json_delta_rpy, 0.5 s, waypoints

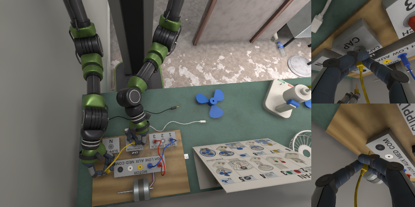R 750 -171 114, 57 20 -80, -69 64 -33, 0, tips 0 -8 143, 12 0 144, -12 14 147. L 651 -49 71, 47 -23 -85, 66 73 17, 0, tips 0 6 143, 12 1 143, -12 -14 147. Base. Camera 718 -8 776, -33 10 -94, 13 99 6

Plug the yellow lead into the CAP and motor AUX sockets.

{"right": {"position": {"x": 0.2, "y": -0.1, "z": -0.1}, "thumb": {"thumb_x": 0.0, "thumb_y": 5.6, "thumb_z": -2.1}, "index": {"index_x": 0.0, "index_y": -1.4, "index_z": -0.6}, "middle": {"middle_x": 0.0, "middle_y": -10.5, "middle_z": -4.4}}, "left": {"position": {"x": -0.6, "y": 0.6, "z": -24.7}, "rotation": {"roll": 0.5, "pitch": 0.2, "yaw": 0.0}, "thumb": {"thumb_x": 0.0, "thumb_y": -18.2, "thumb_z": -9.7}, "index": {"index_x": 0.0, "index_y": 9.1, "index_z": -5.4}, "middle": {"middle_x": 0.0, "middle_y": 24.0, "middle_z": -11.0}}, "base": {"forward": -0.1, "left": 0.0, "turn_left": 0.0}}
